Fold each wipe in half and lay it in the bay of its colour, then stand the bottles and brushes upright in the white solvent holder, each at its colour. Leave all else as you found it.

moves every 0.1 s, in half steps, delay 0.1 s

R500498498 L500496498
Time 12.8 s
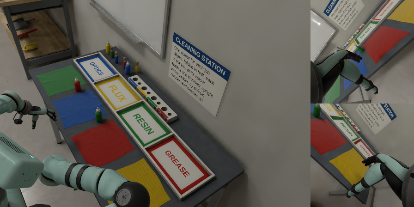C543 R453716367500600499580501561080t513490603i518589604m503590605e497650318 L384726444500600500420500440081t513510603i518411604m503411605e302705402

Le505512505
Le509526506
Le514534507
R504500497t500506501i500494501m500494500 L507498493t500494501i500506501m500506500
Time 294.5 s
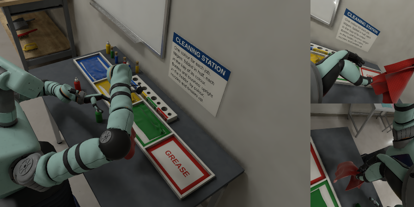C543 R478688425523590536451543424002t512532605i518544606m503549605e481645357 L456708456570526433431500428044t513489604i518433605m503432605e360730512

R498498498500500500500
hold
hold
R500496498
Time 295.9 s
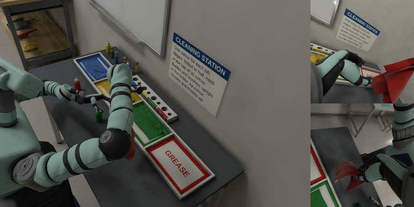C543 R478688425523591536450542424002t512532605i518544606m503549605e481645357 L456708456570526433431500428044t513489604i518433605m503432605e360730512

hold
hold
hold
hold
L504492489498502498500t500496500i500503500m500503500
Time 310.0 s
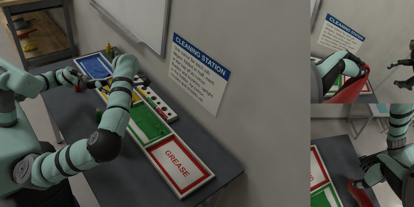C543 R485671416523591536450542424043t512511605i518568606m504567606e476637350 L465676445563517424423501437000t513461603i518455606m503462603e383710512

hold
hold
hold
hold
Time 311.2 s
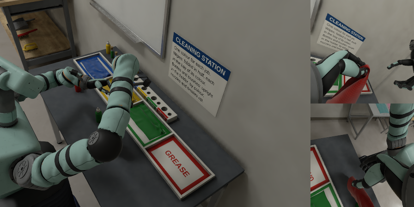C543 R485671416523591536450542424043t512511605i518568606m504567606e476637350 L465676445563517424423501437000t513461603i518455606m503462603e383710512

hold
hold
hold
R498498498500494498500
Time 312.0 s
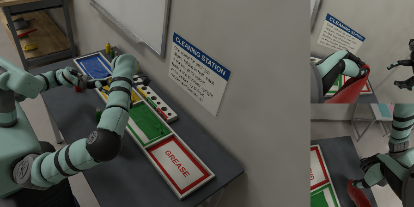C543 R485672416521591536458542419043t512511605i518568606m504567606e475637350 L465676445563517424423501437000t513461603i518455606m503462603e383710512

R504508491491466496500
R504508491491464496500
R502508491491466496500
R502508491489466496500
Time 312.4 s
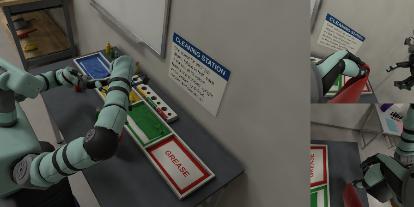C543 R486674414515593535481537409043t512511605i518568606m504567606e474635350 L465676445563517424423501437000t513461603i518455606m503462603e383710512

R502508491489466496500
R503510493489466496500
R503510493491466496500
R503510493491466496500
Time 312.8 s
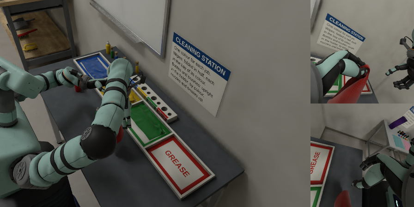C543 R487677412508595530506530405043t512511605i518568606m504567606e472633350 L465676445563517424423501437000t513461603i518455606m503462603e383710512

R502512491491466496500
R501512494493464495500
R501512494493464495500
R501514494495466495500
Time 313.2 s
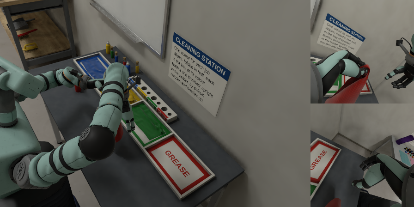C543 R488680411504597526533523409043t512511605i518568606m504567606e472633348 L465676445563517424423501437000t513461603i518455606m503462603e383710512

R501514494497466495500
R499514494497464495500
R499514494499464494500
R499516496503466495500
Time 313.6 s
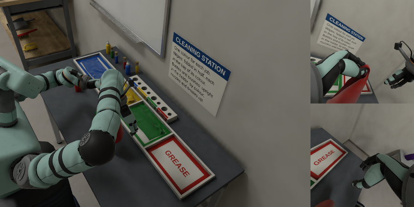C543 R488684410501597523558518420043t512511605i518568606m504567606e472634344 L465676445563517424423501437000t513461603i518455606m503462603e383710512

R499516496505466495500
R499516494507466495500
R499518494511466494500
R499518494513466493500
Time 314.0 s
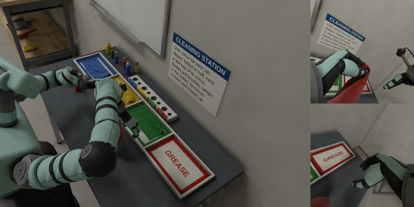C543 R488689409499596526577518439043t512511605i518568606m504567606e474638337 L465676445562517424423501437000t513461603i518455606m503462603e383710512

R499520496515466495500
R499520496517468495500
R499520494517470495500
R497520495520470496500
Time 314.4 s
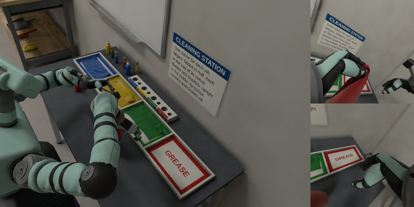C543 R489694408495593536591519463043t512511605i518568606m504567606e475646327 L465676445562517424423501437000t513461603i518455606m503462603e383710512

R497520496520470498500
R499522496520470498500
R499522496522472496500
R499522494524472497500
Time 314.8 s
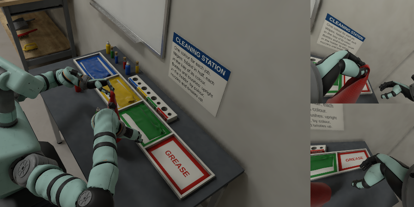C543 R489699408487587548597520489043t512511605i518568606m504567606e474655315 L465675445562518424423501437000t513461603i518455606m503462603e383710512

R499524494524472497500
R499524496522472498500
R500524498522472498500
R500524498524472497500
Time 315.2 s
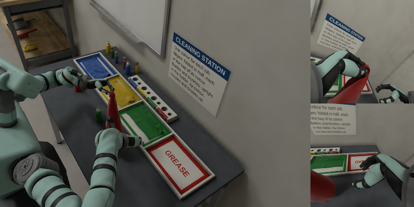C543 R488705407478578558597518513043t512511605i518568606m504567606e469664304 L465675445562518424423501437000t513461603i518455606m503462603e383710512

R499526496524472497500
R499526496522472498500
R500526498522472498500
R500526500520474498500
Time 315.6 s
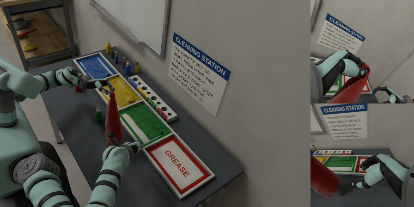C543 R488710407466568565592511537043t512511605i518568606m504567606e464669298 L465676445563518424423501437000t513461603i518455606m503462603e383710512

R500522498518476498500
R500516498514480497500
R500514500512486498500
R498510500510488498500
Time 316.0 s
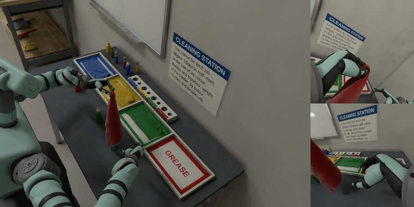C543 R489716407455560566584504554043t512511605i518568606m504567606e464670298 L465676445563518424423500437000t513461603i518455606m503462603e383710512

R498504500505492497500
R496500501
R494498501502498500500
hold
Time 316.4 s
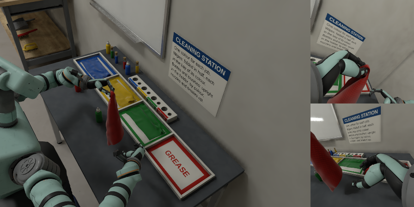C543 R489718407452557566581500559043t512511605i518568606m504567606e466670299 L465676445563518424423501437000t513461603i518455606m503462603e383710512

R496494501
hold
hold
hold
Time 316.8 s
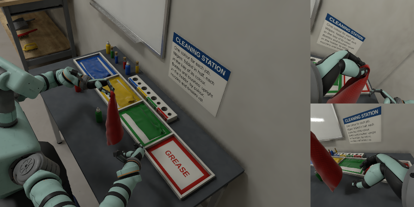C543 R489718407451557566580499560043t512511605i518568606m504567606e466670299 L465676445563518424423501437000t513461603i518455606m503462603e383710512

hold
hold
R494494501
hold
